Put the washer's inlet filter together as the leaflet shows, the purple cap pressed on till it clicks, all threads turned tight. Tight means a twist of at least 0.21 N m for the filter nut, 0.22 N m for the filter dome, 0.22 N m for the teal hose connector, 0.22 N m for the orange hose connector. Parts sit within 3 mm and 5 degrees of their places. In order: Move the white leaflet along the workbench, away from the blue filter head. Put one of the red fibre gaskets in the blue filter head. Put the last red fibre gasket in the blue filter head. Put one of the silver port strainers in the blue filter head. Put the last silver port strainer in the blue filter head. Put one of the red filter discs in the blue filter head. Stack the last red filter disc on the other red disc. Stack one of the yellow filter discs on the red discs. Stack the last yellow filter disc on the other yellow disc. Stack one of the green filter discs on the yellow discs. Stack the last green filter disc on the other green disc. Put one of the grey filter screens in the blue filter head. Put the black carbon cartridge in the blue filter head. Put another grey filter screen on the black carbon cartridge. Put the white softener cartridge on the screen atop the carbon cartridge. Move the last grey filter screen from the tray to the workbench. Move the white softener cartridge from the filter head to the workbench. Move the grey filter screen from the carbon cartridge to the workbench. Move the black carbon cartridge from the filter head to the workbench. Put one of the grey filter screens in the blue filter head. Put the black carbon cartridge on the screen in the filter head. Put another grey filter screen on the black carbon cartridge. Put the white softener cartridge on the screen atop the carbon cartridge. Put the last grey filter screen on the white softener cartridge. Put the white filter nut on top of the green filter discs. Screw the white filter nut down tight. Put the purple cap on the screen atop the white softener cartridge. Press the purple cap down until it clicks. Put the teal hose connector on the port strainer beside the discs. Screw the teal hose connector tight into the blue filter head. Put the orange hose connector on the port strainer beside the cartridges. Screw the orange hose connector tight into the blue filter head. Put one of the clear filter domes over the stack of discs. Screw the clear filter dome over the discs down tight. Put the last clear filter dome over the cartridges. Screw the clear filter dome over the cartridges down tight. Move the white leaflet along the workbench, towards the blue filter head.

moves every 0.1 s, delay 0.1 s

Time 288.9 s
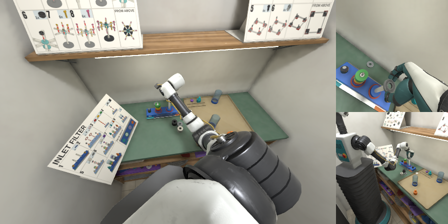C550 R499639396500600500481500598034t514521624i524570625m506570625r490541561l478541555e540621307 E462550

hold
hold
hold
R499500499
R498503498
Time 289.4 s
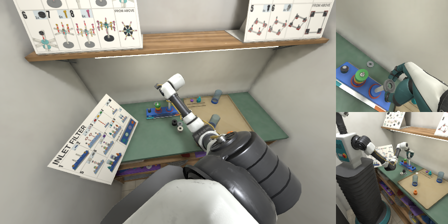C550 R499639396500600500481500598034t514521624i524570625m506570625r490541561l478541555e540621307 E462550

R498505498
R499506498
R499509499
R500514499
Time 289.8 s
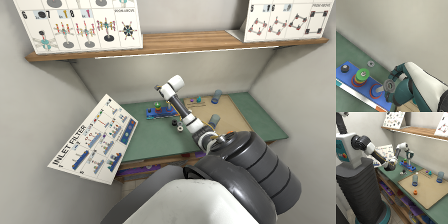C550 R498641395500600500481500598034t514521624i524570625m506570625r490541561l478541555e540621306 E462550

R500520499t501505500
R500525498
R499529498
R499529499
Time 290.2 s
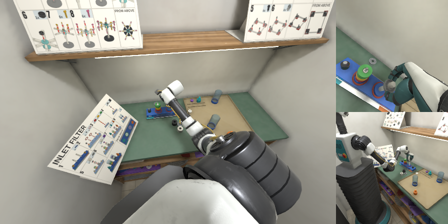C550 R498650395500600500481500598034t515521624i524569625m506570625r490541561l478541555e540623304 E462550

R500525499
R500520499
R500514499
R499511498
